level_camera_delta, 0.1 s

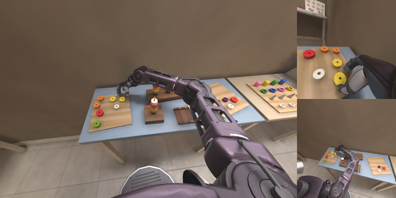R -158 448 410, -23 93 -30, -79 0 61, 40, tips 13 13 105, 20 66 105, 5 65 106, -8 34 55, -18 33 50. Base. Camera 1354, 0 76 65, 100 0 0

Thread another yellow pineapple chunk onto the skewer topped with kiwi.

R500503499500500500501t500501500i500500500m500500500r500500500l500500500 B500500500
